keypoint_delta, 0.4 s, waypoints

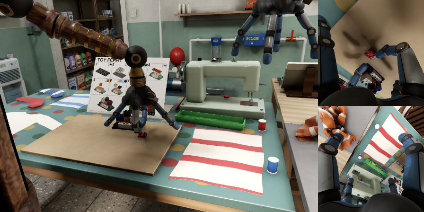R 336 123 747, 0 100 0, -87 0 49, 195, tips 0 -110 179, 109 0 179, 0 109 179, -109 0 179. L -90 421 878, 0 100 0, -17 0 -98, 41, tips 0 30 163, 141 0 162, 0 -30 162, -144 0 160. Camera 1225, -2 35 94, 100 5 0

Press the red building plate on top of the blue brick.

R500500500500500500500500500t500500500 L501502499501500499501500499t500500500i505500496m500501500r497500497
